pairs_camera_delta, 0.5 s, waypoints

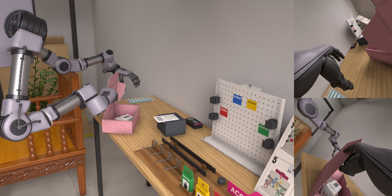R -194 19 1315, 9 42 90, 11 -90 41, 23, tips 15 43 123, 27 113 121, 5 49 125, -11 51 121, -29 52 110. L -106 -69 1665, 35 93 11, -83 25 50, 80, tips 15 1 125, 25 -94 126, 5 -94 125, -15 -95 122, -38 -93 108. Base. Camera 588, 0 -95 -31

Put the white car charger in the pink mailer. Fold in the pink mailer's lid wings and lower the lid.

R: position x=+1 y=-1 z=+4 rotation rx=+0.1 ry=-0.3 rz=+0.1 grip=-4 thumb thumb_x=+1 thumb_y=+1 thumb_z=+0 index index_x=-1 index_y=-1 index_z=+1 middle middle_x=+0 middle_y=-2 middle_z=-1 ring ring_x=+0 ring_y=+0 ring_z=+0 little little_x=+0 little_y=+0 little_z=+0 | L: position x=-1 y=-2 z=+4 rotation rx=+0.1 ry=-0.5 rz=-0.2 grip=+1 thumb thumb_x=+0 thumb_y=+1 thumb_z=+0 index index_x=+0 index_y=-1 index_z=+0 middle middle_x=+0 middle_y=+0 middle_z=+0 ring ring_x=+0 ring_y=+0 ring_z=+0 little little_x=+0 little_y=+0 little_z=+0 | base forward=+0 left=+0 turn_left=+0.0
